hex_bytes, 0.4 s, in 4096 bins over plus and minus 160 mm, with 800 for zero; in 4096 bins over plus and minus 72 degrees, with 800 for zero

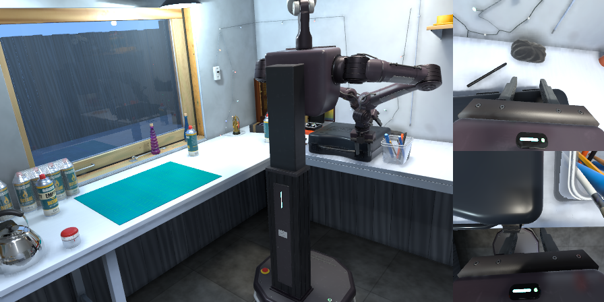R 648 611 1655, 13 98 16, 77 0 -63, 48. L 835 555 1967, 63 71 30, 59 -20 -78, 48. Base. Camera 678, -3 31 95, 100 9 0

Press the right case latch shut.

88580981880080080090C78380480180080080090A800800800
